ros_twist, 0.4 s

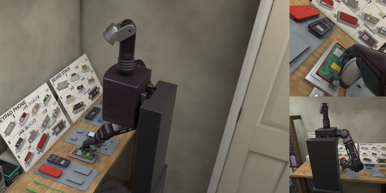R 261 -84 867, 0 9 -100, 100 0 0, 12, tips 14 22 90, 14 57 91, 5 36 63, -9 34 55, -18 33 50. Base. Camera -373 1086 2077, 25 -81 -53, -93 -34 9

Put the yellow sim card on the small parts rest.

twist: {linear: {x: 0.000, y: 0.000, z: 0.000}, angular: {x: 0.00, y: 0.00, z: 0.00}}
gripper: {position: 0.004}
thumb: {thumb_x: 0.000, thumb_y: 0.013, thumb_z: -0.002}
index: {index_x: -0.001, index_y: -0.013, index_z: -0.001}
middle: {middle_x: 0.000, middle_y: 0.000, middle_z: 0.000}
ring: {ring_x: 0.000, ring_y: 0.000, ring_z: 0.000}
little: {little_x: 0.000, little_y: 0.000, little_z: 0.000}
cmd_vel: {linear: {x: 0.000, y: 0.000}, angular: {z: 0.000}}
